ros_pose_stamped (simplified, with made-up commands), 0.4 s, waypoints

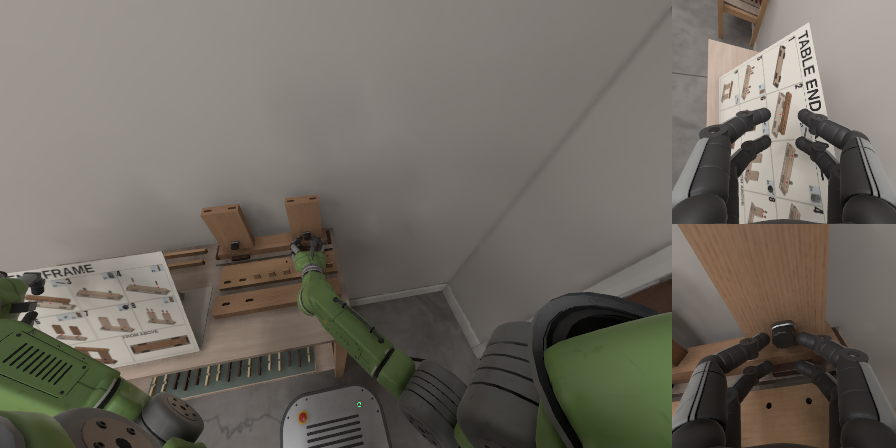R 580 6 924, 94 4 -34, -3 -98 -19, 29, tips 19 -23 146, 18 22 146, -18 21 146, -18 -21 146. L 376 551 1131, 45 54 -71, 88 -13 46, 29, tips 18 23 147, 18 -23 147, -18 -23 147, -18 22 146. Base. Camera 109 -12 1550, 65 -11 -75, -17 -98 0
right_pose: {position: {x: 0.5799, y: 0.0058, z: 0.9240}, orientation: {x: -0.816, y: 0.066, z: -0.570, w: 0.068}}
right_gripper: {position: 0.0293}
right_thumb: {thumb_x: 0.0187, thumb_y: -0.0229, thumb_z: 0.1462}
right_index: {index_x: 0.0184, index_y: 0.0224, index_z: 0.1465}
right_middle: {middle_x: -0.0184, middle_y: 0.0215, middle_z: 0.1463}
right_ring: {ring_x: -0.0184, ring_y: -0.0213, ring_z: 0.1464}
left_pose: {position: {x: 0.3758, y: 0.5511, z: 1.1311}, orientation: {x: -0.648, y: -0.659, z: -0.381, w: 0.031}}
left_gripper: {position: 0.0295}
left_thumb: {thumb_x: 0.0184, thumb_y: 0.0226, thumb_z: 0.1467}
left_index: {index_x: 0.0184, index_y: -0.0228, index_z: 0.1465}
left_middle: {middle_x: -0.0184, middle_y: -0.0228, middle_z: 0.1469}
left_ring: {ring_x: -0.0184, ring_y: 0.0223, ring_z: 0.1463}
base: {forward: 0.0000, left: 0.0000, turn_left: 0.000}

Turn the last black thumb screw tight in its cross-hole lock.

right_pose: {position: {x: 0.5807, y: -0.0092, z: 0.9291}, orientation: {x: -0.760, y: -0.227, z: -0.537, w: -0.286}}
right_gripper: {position: 0.0292}
right_thumb: {thumb_x: 0.0187, thumb_y: -0.0225, thumb_z: 0.1462}
right_index: {index_x: 0.0184, index_y: 0.0230, index_z: 0.1464}
right_middle: {middle_x: -0.0184, middle_y: 0.0215, middle_z: 0.1464}
right_ring: {ring_x: -0.0184, ring_y: -0.0219, ring_z: 0.1466}
left_pose: {position: {x: 0.3759, y: 0.5517, z: 1.1308}, orientation: {x: -0.647, y: -0.660, z: -0.379, w: 0.029}}
left_gripper: {position: 0.0297}
left_thumb: {thumb_x: 0.0182, thumb_y: 0.0231, thumb_z: 0.1468}
left_index: {index_x: 0.0184, index_y: -0.0230, index_z: 0.1471}
left_middle: {middle_x: -0.0184, middle_y: -0.0217, middle_z: 0.1461}
left_ring: {ring_x: -0.0184, ring_y: 0.0221, ring_z: 0.1462}
base: {forward: -0.0001, left: 0.0001, turn_left: 0.000}
